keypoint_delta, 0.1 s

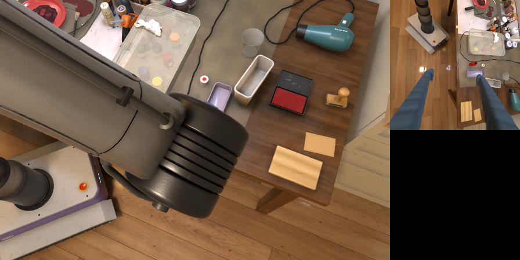R -34 646 201, -6 95 30, 50 -23 84, 190. Camera 875, -2 93 37, 100 2 0

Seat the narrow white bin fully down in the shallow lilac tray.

R508502520523497474473509502
